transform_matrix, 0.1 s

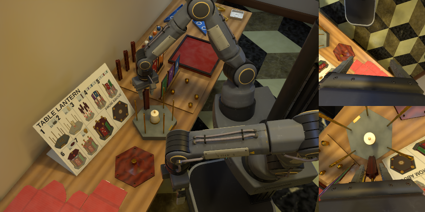R 444 -302 944, 0 1 -100, 95 31 0, 44. L 435 222 1124, 0 0 -100, 0 100 0, 110. Base. Camera 556 573 1987, -12 -60 -79, -98 20 0
right matrix: -0.306 0.952 0.001 0.444 0.952 0.306 0.005 -0.302 0.004 0.003 -1.000 0.944; gripper: 0.044
left matrix: -1.000 0.000 -0.002 0.435 0.000 1.000 0.000 0.222 0.002 0.000 -1.000 1.124; gripper: 0.110
base: 0.000 0.000 0.000

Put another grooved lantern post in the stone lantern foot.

right matrix: -0.306 0.952 0.001 0.444 0.952 0.306 0.005 -0.302 0.004 0.003 -1.000 0.966
left matrix: -1.000 0.000 -0.001 0.435 0.000 1.000 0.000 0.222 0.001 0.000 -1.000 1.124
base: 0.000 0.000 0.001
